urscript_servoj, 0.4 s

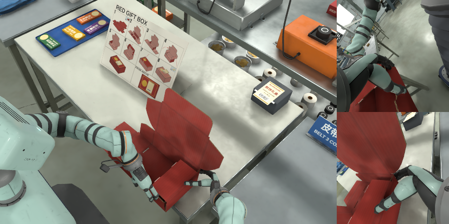R joints 37 49 -43 86 127 -48 41, 496 -115 868, -34 89 -29, 90 22 -39, 81, tips 15 -13 102, 19 84 106, 4 76 106. L joints 44 25 -52 117 80 -89 18, 333 -44 870, 0 0 -100, -7 100 0, 62, tips 13 -2 105, 17 -76 105, 4 -77 105. Torso joints 255. Base. Camera 87 -444 1870, 42 46 -78, 73 -68 -1
servoj([0.6532, 0.8543, -0.7534, 1.4990, 2.2137, -0.8352, 0.7237]) # right
rq_move(0) # right
set_thumb([0.015, -0.013, 0.102]) # right
set_index([0.019, 0.084, 0.106]) # right
set_middle([0.004, 0.076, 0.106]) # right
servoj([0.7688, 0.4361, -0.9036, 2.0378, 1.3901, -1.5480, 0.3158]) # left
rq_move(58) # left
set_thumb([0.013, -0.002, 0.105]) # left
set_index([0.017, -0.076, 0.105]) # left
set_middle([0.004, -0.077, 0.105]) # left
set_torso([0.255])
set_base([0.000, 0.000, 0.0000])

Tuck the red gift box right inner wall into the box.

servoj([0.6446, 0.8520, -0.7503, 1.5024, 2.2060, -0.8280, 0.7102]) # right
rq_move(66) # right
set_thumb([0.005, -0.006, 0.104]) # right
set_index([0.019, 0.085, 0.106]) # right
set_middle([0.003, 0.056, 0.101]) # right
servoj([0.7698, 0.4356, -0.9039, 2.0368, 1.3894, -1.5497, 0.3204]) # left
rq_move(59) # left
set_index([0.017, -0.077, 0.106]) # left
set_middle([0.003, -0.077, 0.105]) # left
set_base([0.000, 0.000, -0.0002])
